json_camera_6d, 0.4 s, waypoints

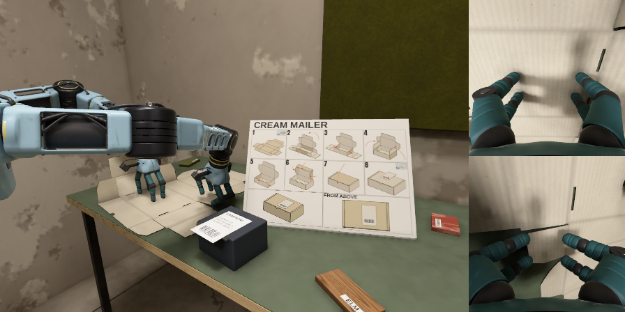R -74 138 881, -19 85 48, -66 -48 58, 41, tips 19 -29 113, 19 28 113, -19 28 112, -19 -29 113. L -292 128 955, 5 96 26, -69 -15 71, 83, tips 19 51 131, 19 -48 131, -19 -47 132, -19 49 131. Base. Camera 374, -4 -97 -26
{"right": {"position": [-0.074, 0.138, 0.881], "rotation": [-0.723, 0.209, -0.659, -0.663, -0.478, 0.576], "gripper": 0.041, "thumb": [0.019, -0.029, 0.113], "index": [0.019, 0.028, 0.113], "middle": [-0.019, 0.028, 0.112], "ring": [-0.019, -0.029, 0.113]}, "left": {"position": [-0.292, 0.128, 0.955], "rotation": [-0.720, 0.214, -0.660, -0.692, -0.154, 0.705], "gripper": 0.083, "thumb": [0.019, 0.051, 0.131], "index": [0.019, -0.048, 0.131], "middle": [-0.019, -0.047, 0.132], "ring": [-0.019, 0.049, 0.131]}, "base": [0.000, 0.000, 0.000]}

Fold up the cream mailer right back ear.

{"right": {"position": [-0.095, 0.092, 0.891], "rotation": [-0.722, 0.207, -0.660, -0.663, -0.481, 0.574], "gripper": 0.039, "thumb": [0.019, -0.027, 0.112], "index": [0.019, 0.028, 0.113], "middle": [-0.019, 0.028, 0.112], "ring": [-0.019, -0.027, 0.112]}, "left": {"position": [-0.293, 0.142, 0.961], "rotation": [-0.721, 0.209, -0.660, -0.691, -0.158, 0.705], "gripper": 0.065, "thumb": [0.019, 0.048, 0.131], "index": [0.019, -0.045, 0.132], "middle": [-0.019, -0.046, 0.132], "ring": [-0.019, 0.045, 0.132]}, "base": [0.000, 0.000, 0.000]}
